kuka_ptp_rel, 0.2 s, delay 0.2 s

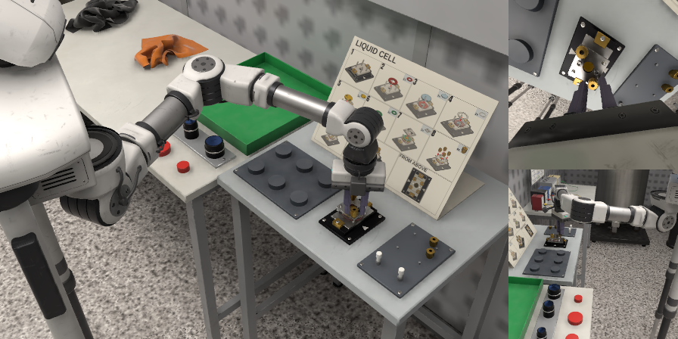R joints -39 98 94 97 83 86 66, 764 -83 71, 0 1 -100, 84 -54 -1, 23. Torso joints 592. Base. Camera 188 -878 1006, 30 70 -64, 91 -42 -4

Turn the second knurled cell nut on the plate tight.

PTP_REL {A1 0.05, A2 1.05, A3 0.96, A4 0.06, A5 -0.92, A6 -1.12, A7 -23.74}
